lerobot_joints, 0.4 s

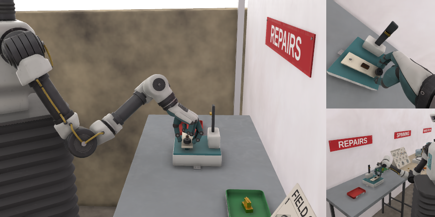R joints 19 14 106 -8 -94 35, 494 -359 90, 0 0 -100, 79 -62 0, 34, tips 16 22 124, 24 71 125, 6 72 125, -10 42 59, -22 41 53. Torso joints 352. Base. Camera -153 -1356 591, 46 83 -31, 87 -49 -2
{"j1.pos": 18.9, "j2.pos": 14.0, "j3.pos": 106.2, "j4.pos": -8.1, "j5.pos": -93.5, "j6.pos": 35.0, "grip.pos": 36, "thumb_x.pos": 15.5, "thumb_y.pos": 21.9, "thumb_z.pos": 124.2, "index_x.pos": 24.1, "index_y.pos": 70.8, "index_z.pos": 125.0, "middle_x.pos": 6.3, "middle_y.pos": 71.9, "middle_z.pos": 124.9, "ring_x.pos": -9.7, "ring_y.pos": 41.5, "ring_z.pos": 58.8, "little_x.pos": -21.8, "little_y.pos": 40.7, "little_z.pos": 53.2, "t1.pos": 352.1, "forward.pos": 0.0, "left.pos": 0.0, "turn_left.pos": 0.0}

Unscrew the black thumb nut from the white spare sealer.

{"j1.pos": 22.3, "j2.pos": 9.2, "j3.pos": 101.5, "j4.pos": -19.9, "j5.pos": -97.4, "j6.pos": 45.1, "grip.pos": 37, "thumb_x.pos": 15.6, "thumb_y.pos": 20.7, "thumb_z.pos": 124.3, "index_x.pos": 24.1, "index_y.pos": 71.5, "index_z.pos": 125.0, "middle_x.pos": 6.3, "middle_y.pos": 72.6, "middle_z.pos": 124.9, "ring_x.pos": -9.7, "ring_y.pos": 40.6, "ring_z.pos": 64.5, "little_x.pos": -21.4, "little_y.pos": 39.5, "little_z.pos": 58.1, "t1.pos": 352.1, "forward.pos": 0.1, "left.pos": -0.1, "turn_left.pos": 0.0}
